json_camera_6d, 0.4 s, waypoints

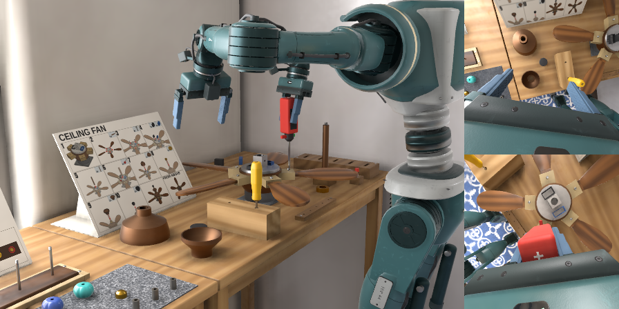R 171 -110 1826, -20 98 7, -58 -18 80, 42. L -78 -82 1446, -16 85 51, 86 -13 49, 110. Base. Camera 1358, -1 -97 -23
{"right": {"position": [0.171, -0.110, 1.826], "rotation": [-0.793, -0.114, -0.599, -0.577, -0.176, 0.798], "gripper": 0.042}, "left": {"position": [-0.078, -0.082, 1.446], "rotation": [-0.484, -0.517, 0.706, 0.860, -0.130, 0.494], "gripper": 0.110}, "base": [0.000, 0.000, 0.000]}

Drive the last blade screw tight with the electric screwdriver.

{"right": {"position": [0.171, -0.102, 1.827], "rotation": [-0.793, -0.113, -0.599, -0.577, -0.177, 0.797], "gripper": 0.032}, "left": {"position": [-0.078, -0.082, 1.446], "rotation": [-0.484, -0.516, 0.706, 0.860, -0.131, 0.494], "gripper": 0.110}, "base": [0.000, 0.000, 0.000]}
